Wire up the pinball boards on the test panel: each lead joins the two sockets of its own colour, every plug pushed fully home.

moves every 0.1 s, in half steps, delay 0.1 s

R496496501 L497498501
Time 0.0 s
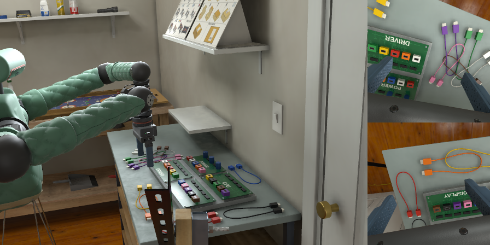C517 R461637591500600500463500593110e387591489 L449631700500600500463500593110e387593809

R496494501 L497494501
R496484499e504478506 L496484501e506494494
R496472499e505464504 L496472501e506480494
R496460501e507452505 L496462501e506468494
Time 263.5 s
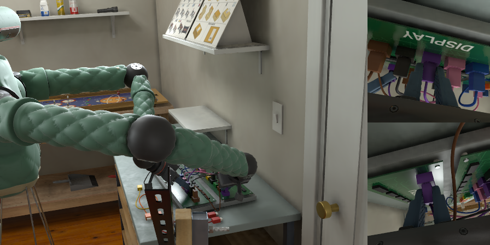C517 R531678617474568569406499466013e477582490 L496678624569568525466500594019e438584720

L497520501
R498508499 L497510501
R498498499 L497502501
R498496499 L497498501
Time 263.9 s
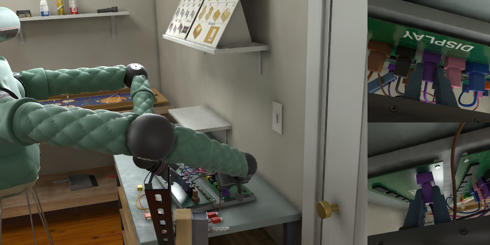C517 R531678617474568569406499466013e477582490 L496678624569568525466500594019e438584720

hold
hold
R494494500500500500500 L496494501500500500500
hold
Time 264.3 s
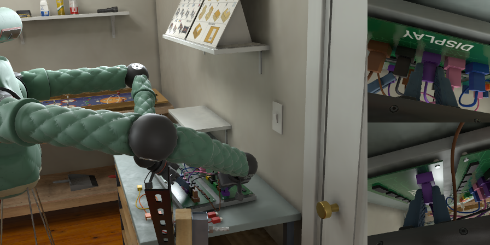C517 R531678617473568568406498466013e477582489 L496678624568570524466500594019e438583721

hold
hold
hold
hold
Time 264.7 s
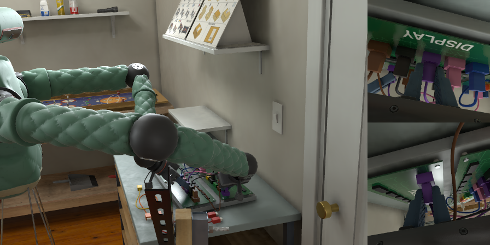C517 R531678617474568568406498466013e477581489 L496678624567570524466500594019e437583721

hold
hold
R496494501500500500510 L496496501500500500510
R496494501500500500509 L496496501500500500507
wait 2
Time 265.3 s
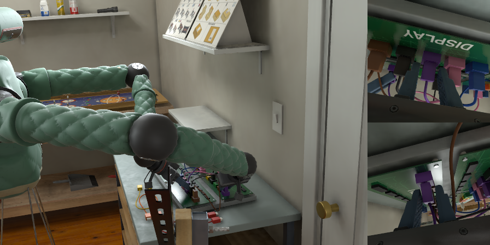C517 R531678617474568569406499466022e477581488 L496678624567570524466500594028e437583721

L497498501
R503500499 L494496500
R502496494498500499500 L486490497
R502488490 L473474492
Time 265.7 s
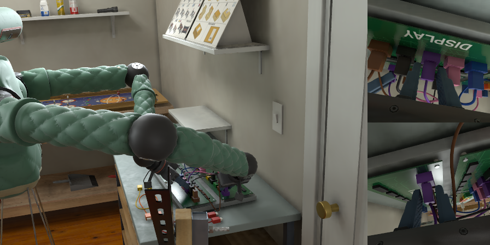C517 R531678616474568568406498466022e477581489 L495677624567570524466499594026e437582721

R503480486 L462454488
R504472478 L458440487496498505500
R507464475 L462430488491494512500
R509460476496500499500 L475422493485490518500
